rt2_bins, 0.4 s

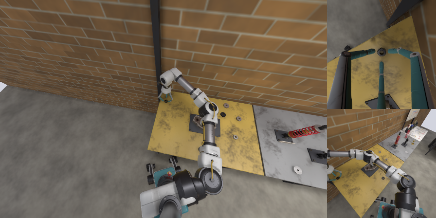R 718 -188 43, 0 0 -100, 9 -100 0, 46, tips 0 -29 200, 25 15 199, -26 15 200. Base. Camera 206 -23 926, 43 -12 -90, -27 -96 0

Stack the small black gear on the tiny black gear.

0 128 127 110 128 128 128 203 128 132 128 125 125 128 131 126 128 128 128 128
